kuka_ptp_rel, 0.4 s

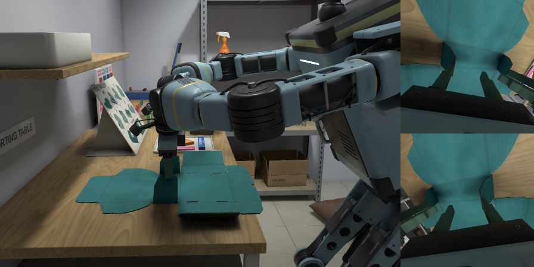R joints 107 29 -92 86 95 -67 54, 551 -76 94, 0 35 -94, 1 -94 -35, 63. L joints 102 26 -85 85 -92 71 -122, 550 54 92, 2 -33 -94, 2 -94 33, 63. Torso joints 420. Base. Camera 476 1060 439, -1 -97 -25, -100 1 -1

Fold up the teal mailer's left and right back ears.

R: PTP_REL {A1 -6.45, A2 0.53, A3 2.00, A4 -2.27, A5 0.63, A6 6.58, A7 -5.65}
R: GRIP(38.0)
L: PTP_REL {A1 -5.99, A2 0.47, A3 1.40, A4 -2.30, A5 0.67, A6 -7.21, A7 -5.33}
L: GRIP(37.8)
